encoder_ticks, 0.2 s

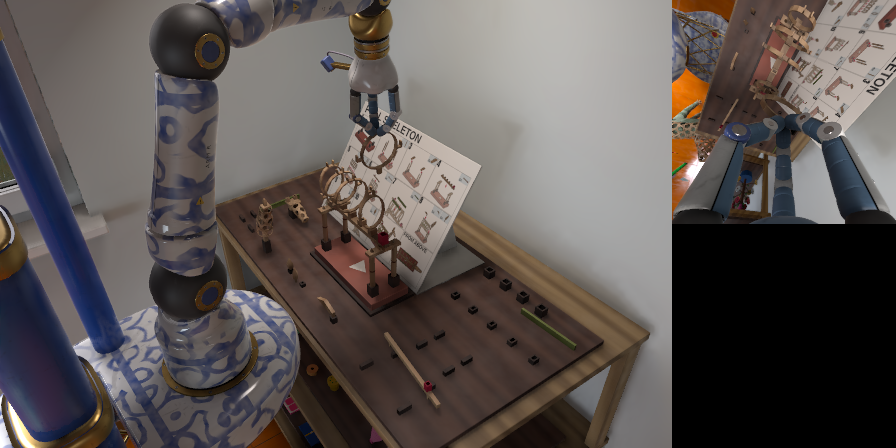R joints -9 9 -3 87 5 78 12, 495 66 401, 10 9 -99, 99 -13 9, 2, tips 0 -7 146, 8 4 146, -10 5 146. Torso joints 508. Base. Camera -122 -633 833, 48 66 -57, 78 -62 -6
1946,2146,2010,3040,2106,2934,2189,2,0,-7,146,8,4,146,-10,5,146,508,0,0,2048

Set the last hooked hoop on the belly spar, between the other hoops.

1915,2128,2030,3101,2101,2891,2237,0,0,-3,144,1,1,142,-2,2,143,508,0,0,2048
